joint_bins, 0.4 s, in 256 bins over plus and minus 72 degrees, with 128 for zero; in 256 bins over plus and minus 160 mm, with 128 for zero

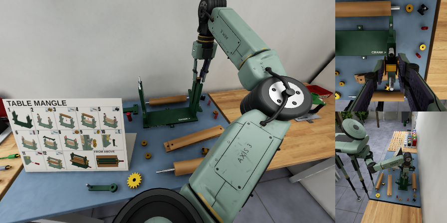R joints 64 113 -73 68 -74 113 11, 726 -256 253, 0 0 -100, -1 -100 0, 25. Torso joints 601. Base. Camera 237 -15 515, 72 -13 -68, -18 -98 0

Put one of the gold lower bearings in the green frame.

141 122 134 149 125 113 135 1 128 128 128 128
